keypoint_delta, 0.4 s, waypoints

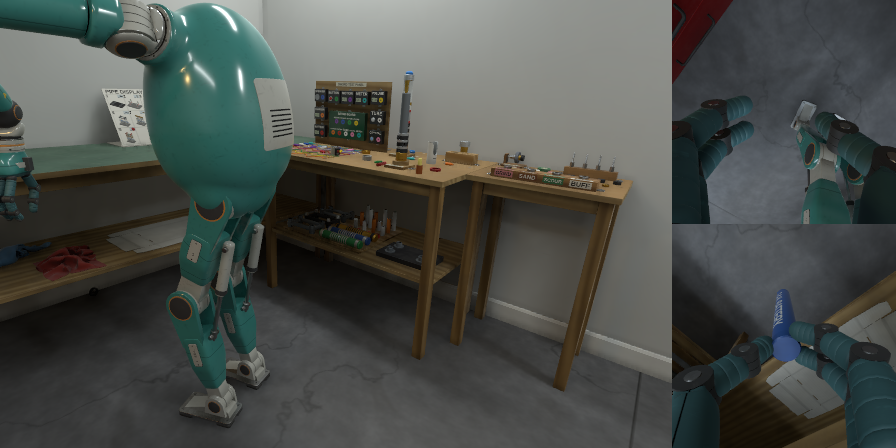R -520 299 1614, 2 100 0, -97 2 -23, 13, tips 0 -16 144, 12 12 146, -12 15 146. L -764 306 934, -1 100 -1, -5 1 100, 50, tips 0 34 146, 12 -33 147, -12 -33 147. Base. Camera 1074, 1 32 95, 100 -3 0

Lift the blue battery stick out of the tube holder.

R501508499487500497511499503t500524488i500484493m500478490 L500499500500501504501501495t500500500i500500500m500500500 B500500500
